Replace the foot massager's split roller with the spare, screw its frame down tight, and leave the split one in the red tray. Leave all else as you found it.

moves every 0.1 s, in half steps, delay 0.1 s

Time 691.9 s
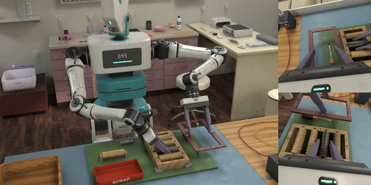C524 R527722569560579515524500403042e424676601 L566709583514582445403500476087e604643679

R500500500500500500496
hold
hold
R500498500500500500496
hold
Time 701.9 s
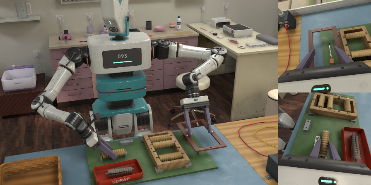C524 R465725568560579515525500403031e374681613 L566709583514582445403500476087e604643679

R500466500
R503450500
R511442498
R532448500
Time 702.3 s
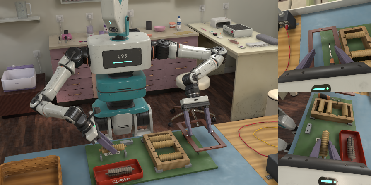C524 R465716568560579515524500403031e374678611 L566709583514582445403500476087e604643679

R553458501
R573476500
R590490500
R600496500
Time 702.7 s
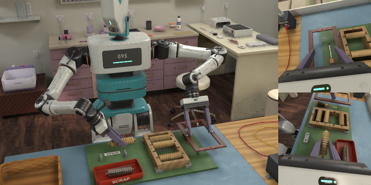C524 R478709568560579515525500403031e381676605 L566709583514582445403500476087e604643679

R603498499e582504477
R602500501e584502481
R602500501
R602500498
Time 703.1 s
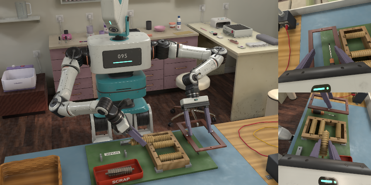C524 R501709569559579516525500403031e400676600 L566709583514582445403500476087e604643679

R599500499
R586508500
R566518500
R543524498
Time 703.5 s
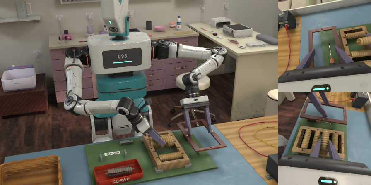C524 R522710569559579516525500403031e418673598 L567709583514582445403500476087e604644679

R523528499
R510522500
R502514501
R500508500
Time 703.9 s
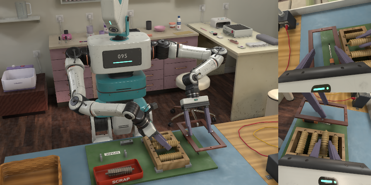C524 R527715569560579515525500403031e424673599 L566709583514582445403500476087e604644679

hold
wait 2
R497502500
R497504500
R500510500
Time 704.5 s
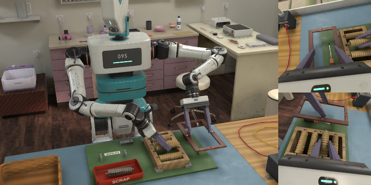C524 R527716569560579515525500403031e424674599 L566709583514582444403500476087e604644679

R500514500
R499518502
R498518499
R498516499
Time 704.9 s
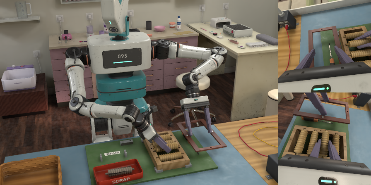C524 R526719569560579515525500403031e424675600 L566709583514582445403500476087e604644679

R502514501
R502512501
R500506500
hold
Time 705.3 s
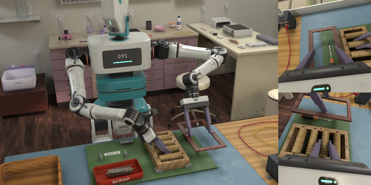C524 R527722569560579515525500403031e424676601 L566709583514582445403500476087e604644679

hold
hold
R500500500500500500512
hold
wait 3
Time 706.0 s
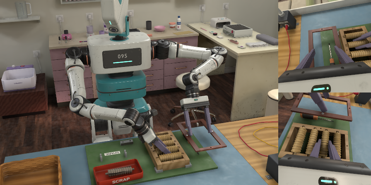C524 R526723569560579515525500403031e424676601 L566709583514582445403500476087e604644679

hold
R500498500
R500490500
R499480502
R496466502
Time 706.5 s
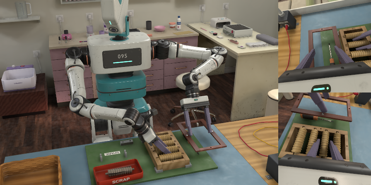C524 R527722569560579515525500403043e424676601 L566709583514582445403500476087e604644679

R492456501
R478452507e479496495 L491500499
R460452516 L478500497
R438460522 L457500492
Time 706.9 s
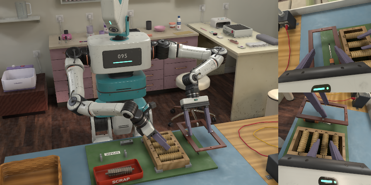C524 R524713570560579515524500403043e421674599 L566709583514582444403500476087e603644678

R420468530 L440498485
R413474534 L427498483
R410474534 L419500482e471508423
R407474535 L415500482
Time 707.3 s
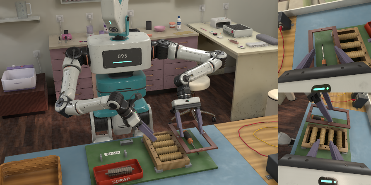C524 R508705575560579514524499403043e404676599 L554709580514582445403500476087e600646667

R407474535 L416498480
R409476536 L418500481
R409476536 L424502483
R407474535 L437508485
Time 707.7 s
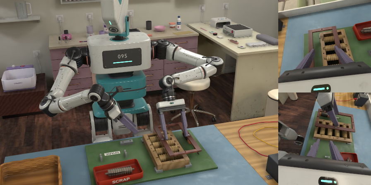C524 R487699583560579514524499403043e385676604 L535709576514582445403501476087e591649649

R410474534 L454512489
R419478531e433488539 L475516494
R433482526 L488518499
R453488518 L497516500
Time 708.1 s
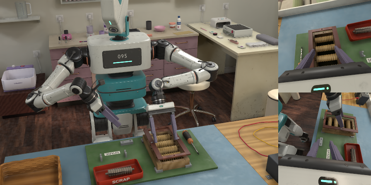C524 R467693590560579514524499403043e367674612 L524711573514582445403501476087e584652641

R473492510 L498510499
R488496504502500501500
R496498502
hold
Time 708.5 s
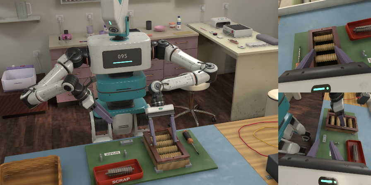C524 R460691592560579515524500403043e361671616 L524714573514582444403500476087e583653640

hold
L502500501
L502502501
L500504500
L500506500
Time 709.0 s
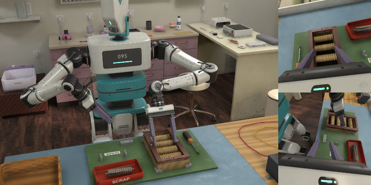C524 R460691593560579515524500403043e361671616 L524714573514582444403500476087e583653641

L500508500
L500508500
L500506500
L500508500
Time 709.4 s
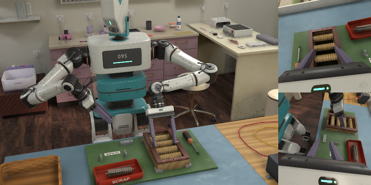C524 R460691593560579515524500403043e361671616 L524716573514582444403500476087e583654641

hold
L502502501
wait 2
L500504500500500500490
L500504500500500500490
L502504501500500500490
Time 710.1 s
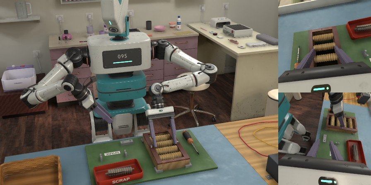C524 R460691593560579515524500403043e361671616 L524717573514582444403500476087e583654641

hold
L500502500500500500490
L498498499499500502476
hold
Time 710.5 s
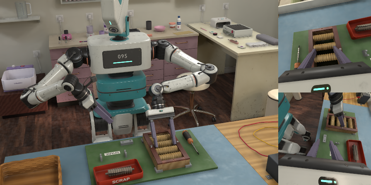C524 R460691593560579515524500403043e361671616 L524717573514582444403500476077e583655641

L500500500500500500500
hold
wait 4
L500498500
L500490500
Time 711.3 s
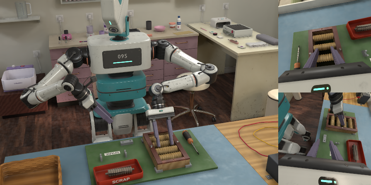C524 R460691593560579515524500403043e361671616 L524717573514582444403500476053e583655641

L502480501
L505472506496500499500
L515470513490500498500
L531476522482500495500
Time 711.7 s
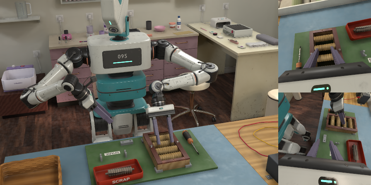C524 R460691593560579515524500403043e361671616 L525713574514581443403500476053e584653642

L543490533475500494500
L550500543469500493500
L554502548464500492500
L556502549464500492500
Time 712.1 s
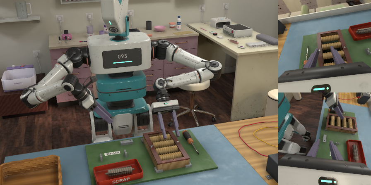C524 R460691593560579515524500403043e361671616 L533710581517569429403500476053e592654653

L556502549464500492500
L556502549463498491500
L554502548463500491500
L549508542463500491500
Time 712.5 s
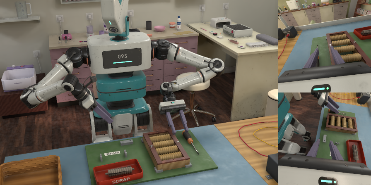C524 R460691593560579515524500403043e361671616 L546711592521545414403500476053e600658673

L539518535464500492500e501516533
L527530524467500491500
L515540510470500494500
L505542503476500495500
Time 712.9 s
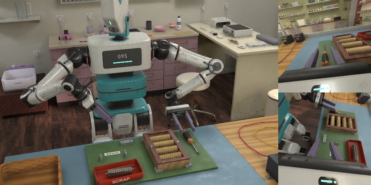C524 R460691593560579515524500403043e361671616 L554715601523520405403500476053e600662682

L500536500483500496500
L498528499492500497500
L500516500
L502506501
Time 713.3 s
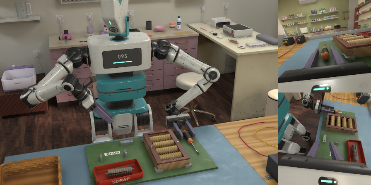C524 R460691593560579515524500403043e361671616 L555724601523506403403500477053e596671678

L500502500500500500500
hold
hold
L500502500500500500460
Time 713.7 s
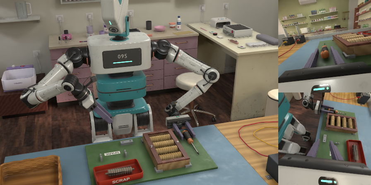C524 R460691593560579515524500403043e361671616 L555724601523506403403500477053e595672678

L500504500500500500460
L500502500500500500460
hold
L500500500500500500460
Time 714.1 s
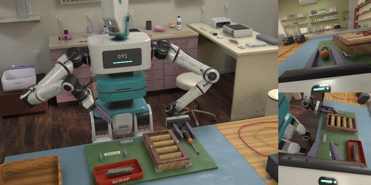C524 R460691593560579515524500403043e361671616 L555725601523506403403500477040e595672678

L500500500500500500469
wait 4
L500494500
L501484498
L502468490503500500500
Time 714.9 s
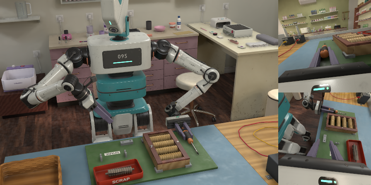C524 R460691593560579515524500403043e361671616 L555724601523506403403500477030e595672678

L505454479504500501500
L508442464508500503500e521452505
L509434453512500504500e522442503
L507432449519500504500
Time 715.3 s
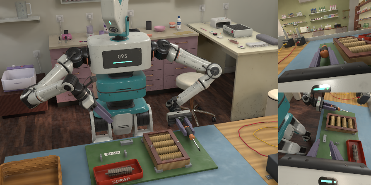C524 R460691593560579515524500403043e361671616 L556715597523510403403500477030e599664680

L503436453524500505500
L497444466525500506500
L491452479529500508500
L488458486533500509500
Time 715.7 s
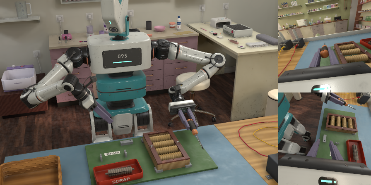C524 R460691593560579515524500403043e361671616 L557701587523528407403500476030e603652682

L484462491536500508500
L482464495536500508500
L482468495536500508500
L482470495536500508500
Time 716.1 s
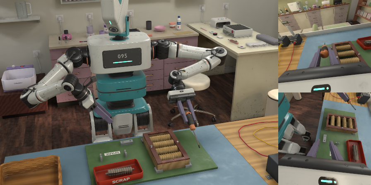C524 R460691593560579515524500403043e361671616 L554691584520552417403500476030e603643678

L481470496536498508500
L480472498536498508500
L481474499537500509500
L482476497537500509500e479464451
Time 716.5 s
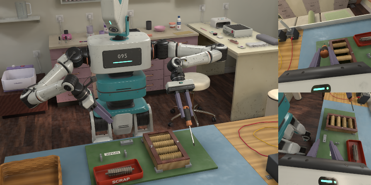C524 R460691593559579515524500403043e361671616 L550684583516574434403500476030e601635668

L482478497536500508500e476464451
L480482498536500508500
L480484498536500508500
L481486499536500508500
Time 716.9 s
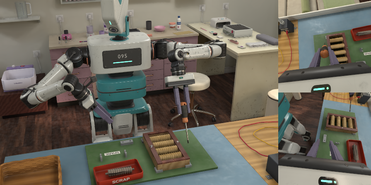C524 R460691593559579515524500403043e361671616 L545679582510590458403500476030e596628657

L481488499534500507500
L481492499533498509500
L482496497531498507500
L487502498525500506500
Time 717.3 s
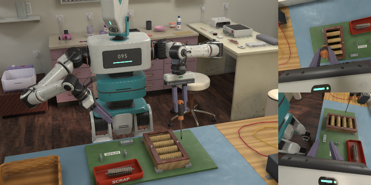C524 R460691593559579515524500403043e361671616 L541676582504599484403500476030e589625646

L490504500518500503500
L494506501510500502500
L497506500
hold
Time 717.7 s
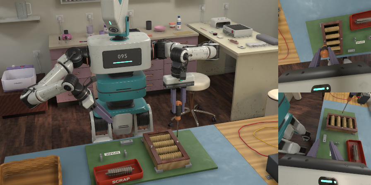C524 R460691593560579515524500403043e361671616 L539677581500600499403500476030e584625640

L501500498500500500500
L501500498
hold
L500500500500492500500
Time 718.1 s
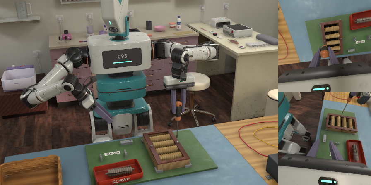C524 R460691593560579515524500403043e361671616 L539677581500600500403500476030e584625640

L499500502500458500500e500490503
L499500502500420500500
L500498500500402500500
L500500500500400500500
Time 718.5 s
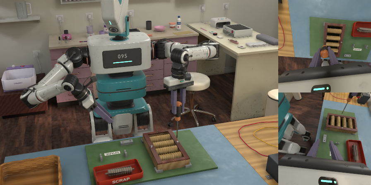C524 R460691593560579515524500403043e361671616 L539677581500600500416500446030e584624640

L500500500500400500500e500492503
L499500502500400500500
R500500500 L497498500500400500500
L498500499500400500500e499490502
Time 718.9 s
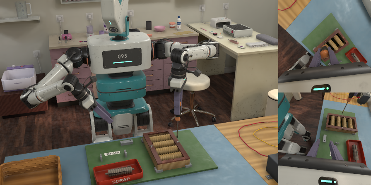C524 R460691593560579515524500403043e361671616 L539677581500600500468500405030e584623640

L500500500502400501500
L500498500502400501500
L499500502500400500500
L499500502500400500500e499490502
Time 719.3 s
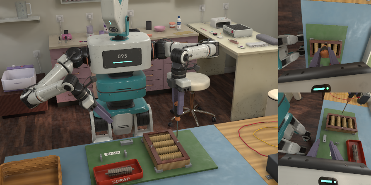C524 R460691593560579515524500403043e361671616 L538677581500600500552500414030e583621640

L500500500500400500500
L498498499500400500500
L497500500500400500500e497488500
L500500500500400500500
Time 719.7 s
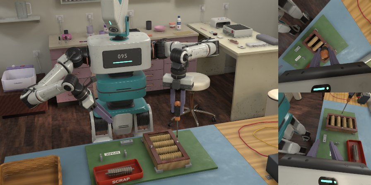C524 R460691593560579515524500403043e361671616 L538677581500600500597500474030e583620641

L500500500500400500500
L500500500500400500500e499490504
L497500500499400502500
L497498500499398502500
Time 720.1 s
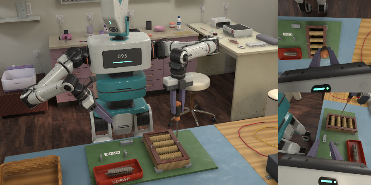C524 R460691593560579515524500403043e361671616 L538677581500600500587500549030e583617641

L499500502500398500500e499490502
L500500500500400500500
L500500500500400500500e498486503
L500500500500400500500
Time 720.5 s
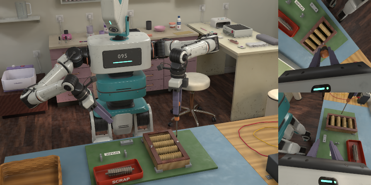C524 R460691593560579515524500403043e361671616 L538677582500600500528500596030e583615642

L500498500500400500500
L500498500499406502500e498488503
L500500500499442502500
hold
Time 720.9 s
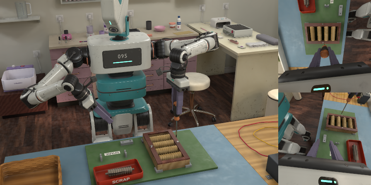C524 R460691593560579515524500403043e361671616 L538677582500600500455500589030e582613642

L500500500500498500500
hold
L501502498
L507510490
L511518481
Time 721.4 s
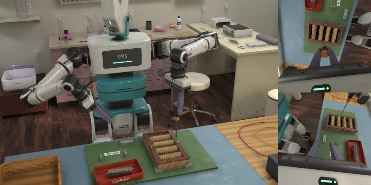C524 R460691593560579515524500403043e361671616 L538677581500600500447500585030e582613642

L508518486500496500500
L502516494500494500500
L500514500
L499514502500506500500
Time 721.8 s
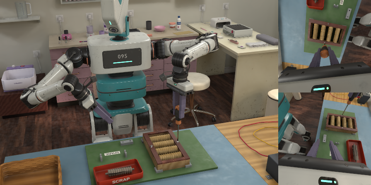C524 R460691592560579515524500403043e361671616 L539681579500600500445500584030e582614641

L499514502501544498500
L500514500503586500500
L502514501502604501500e502512497
L500514503502606501500e504510501
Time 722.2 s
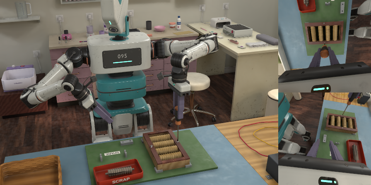C524 R460691593560579515524500403043e361671616 L539681579501600500475501597030e582616640

L500514503500606500500e502514497
L502514501501608498500e502514497
L502514501503608500500e502516497
L502514501502606501500e502516497
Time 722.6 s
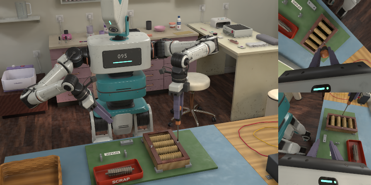C524 R460691593560579515524500403043e361671616 L539681579500600499553500585030e582617640

L502514501500606500500e504512501
L500514503500608500500e504512501
L502514501501608498500e504514501
L502514501501608498500e504514501
